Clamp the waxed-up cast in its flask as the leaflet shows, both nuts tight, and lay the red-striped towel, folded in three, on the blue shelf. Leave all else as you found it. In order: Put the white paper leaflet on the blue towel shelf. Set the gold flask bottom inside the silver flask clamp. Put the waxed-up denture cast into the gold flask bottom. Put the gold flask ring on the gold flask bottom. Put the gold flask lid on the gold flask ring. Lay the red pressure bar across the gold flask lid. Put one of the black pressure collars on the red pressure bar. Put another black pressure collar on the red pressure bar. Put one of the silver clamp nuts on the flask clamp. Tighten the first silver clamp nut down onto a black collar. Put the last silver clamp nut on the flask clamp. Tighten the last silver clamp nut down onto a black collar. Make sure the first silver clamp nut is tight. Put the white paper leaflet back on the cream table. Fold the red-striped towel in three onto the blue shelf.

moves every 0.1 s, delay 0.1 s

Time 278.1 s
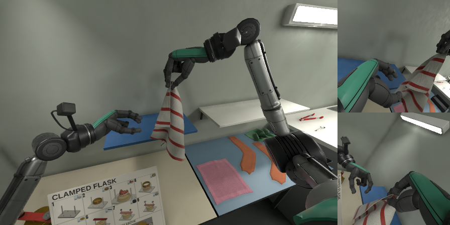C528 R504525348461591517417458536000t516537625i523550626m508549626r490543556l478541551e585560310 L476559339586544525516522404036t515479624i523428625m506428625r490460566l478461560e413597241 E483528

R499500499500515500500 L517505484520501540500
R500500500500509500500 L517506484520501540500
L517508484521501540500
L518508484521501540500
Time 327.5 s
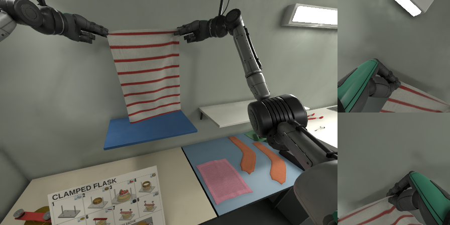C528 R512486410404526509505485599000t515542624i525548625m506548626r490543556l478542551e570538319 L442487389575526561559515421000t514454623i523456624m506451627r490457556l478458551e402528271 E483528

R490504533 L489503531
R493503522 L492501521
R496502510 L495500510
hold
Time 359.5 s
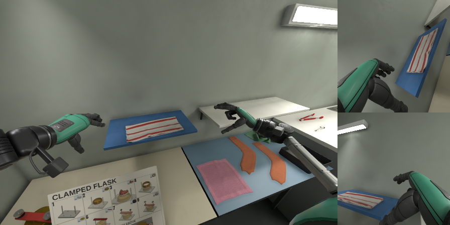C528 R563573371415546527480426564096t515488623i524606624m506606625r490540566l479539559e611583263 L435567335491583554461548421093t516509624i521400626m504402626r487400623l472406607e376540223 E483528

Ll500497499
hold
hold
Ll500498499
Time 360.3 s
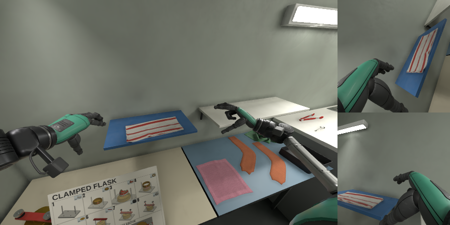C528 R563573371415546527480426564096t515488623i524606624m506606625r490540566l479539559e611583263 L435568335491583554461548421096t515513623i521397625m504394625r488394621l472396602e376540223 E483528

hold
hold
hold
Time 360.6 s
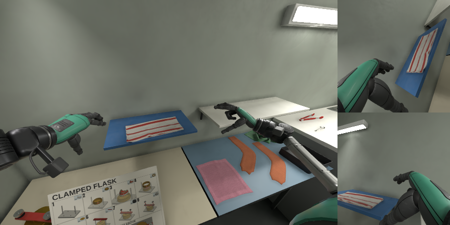C528 R563573371415546527480426564096t515488623i524606624m506606625r490540566l479539559e611583263 L435568335491583554461548421096t515513623i521396625m504394625r488394621l472396602e376540223 E483528

hold
hold
hold
hold
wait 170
done
